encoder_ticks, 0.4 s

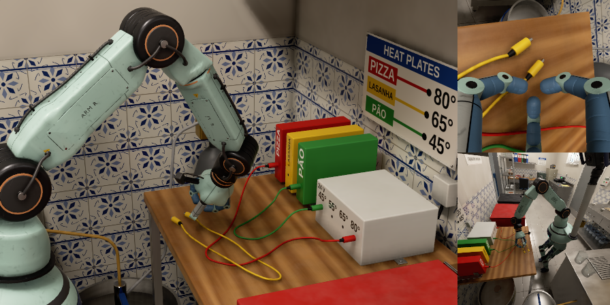R joints -11 38 107 53 49 -81, 403 247 41, -21 60 -77, 68 66 32, 18, tips 0 -17 133, 15 9 133, -15 9 133. Torso joints 285. Base. Camera -13 -1258 817, 29 88 -37, 95 -31 0
1918,2475,3262,2649,2611,1123,18,0,-17,133,15,9,133,-15,9,133,285,0,0,2048

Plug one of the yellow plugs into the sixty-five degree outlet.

1890,2511,3232,2630,2618,1110,19,0,-17,133,15,9,133,-15,8,133,285,0,0,2048
